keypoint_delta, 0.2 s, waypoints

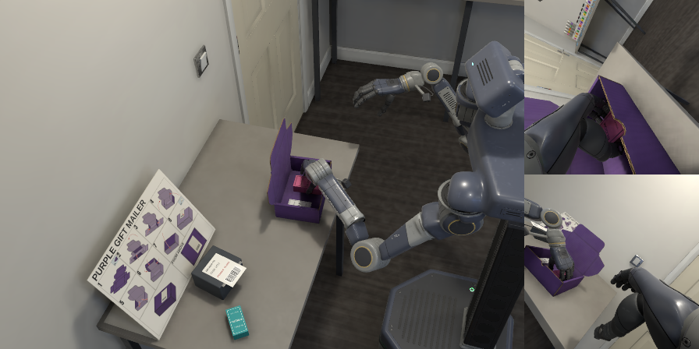R 249 1313 1477, -57 82 -6, -82 -57 -8, 87, tips 15 -4 124, 21 97 125, 4 98 125, -12 98 122, -28 98 106. L 31 1485 1295, -33 94 10, -27 1 -96, 48, tips 15 -13 124, 21 -76 125, 4 -76 126, -12 -76 122, -27 -73 109. Base. Camera 2377, -7 74 67, 100 9 0

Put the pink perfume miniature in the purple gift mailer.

R500500500496497499503503500t500500500i500500500l500501499 L500500501499500494501500503t500503500i500498500m500498500r500497500l500497500 B500500500
